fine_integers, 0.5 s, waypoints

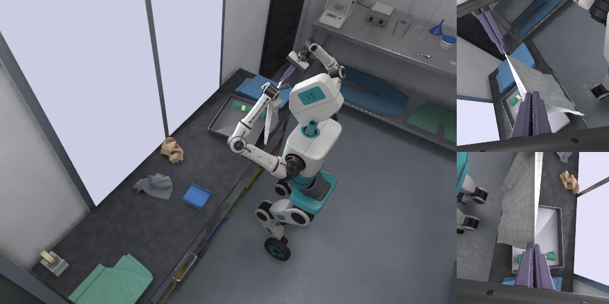R 389 -258 422, 31 38 -87, 93 5 35, 2. L 339 -47 445, 21 -64 -74, -87 22 -44, 3. Base. Camera -195 1231 1639, 33 -53 -78, -81 -58 6
38938,-25758,42177,-20068,-22586,-7877,191,33907,-4674,44492,15387,-22929,10296,254,0,0,0

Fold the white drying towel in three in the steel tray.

39009,-25878,42102,-20081,-22535,-7893,0,33960,-4687,44444,15380,-22937,10235,0,9597,0,2
